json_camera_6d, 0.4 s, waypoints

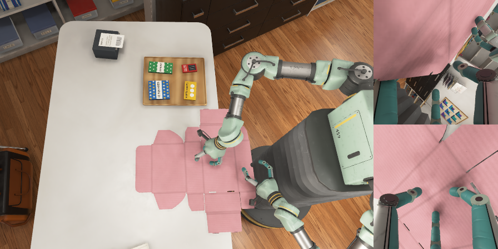R 81 143 1256, -36 44 82, 85 -21 49, 64, tips 0 -40 147, 34 20 147, -35 20 147. L 294 203 1256, -39 -60 70, -85 -5 -53, 80, tips 0 48 147, 41 -24 147, -41 -24 147. Base. Camera 2100, 8 -36 -93
{"right": {"position": [0.081, 0.143, 1.256], "rotation": [-0.390, -0.871, 0.298, 0.848, -0.213, 0.486], "gripper": 0.064, "thumb": [0.000, -0.040, 0.147], "index": [0.034, 0.020, 0.147], "middle": [-0.035, 0.020, 0.147]}, "left": {"position": [0.294, 0.203, 1.256], "rotation": [-0.351, 0.800, 0.486, -0.849, -0.053, -0.525], "gripper": 0.080, "thumb": [0.000, 0.048, 0.147], "index": [0.041, -0.024, 0.147], "middle": [-0.041, -0.024, 0.147]}, "base": [0.000, 0.000, 0.000]}

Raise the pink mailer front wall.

{"right": {"position": [0.080, 0.142, 1.256], "rotation": [-0.389, -0.872, 0.299, 0.848, -0.212, 0.486], "gripper": 0.064, "thumb": [0.000, -0.040, 0.146], "index": [0.035, 0.020, 0.147], "middle": [-0.035, 0.020, 0.147]}, "left": {"position": [0.279, 0.201, 1.262], "rotation": [-0.331, 0.806, 0.491, -0.838, -0.012, -0.545], "gripper": 0.080, "thumb": [0.000, 0.048, 0.147], "index": [0.042, -0.024, 0.147], "middle": [-0.042, -0.024, 0.147]}, "base": [0.000, 0.000, 0.000]}
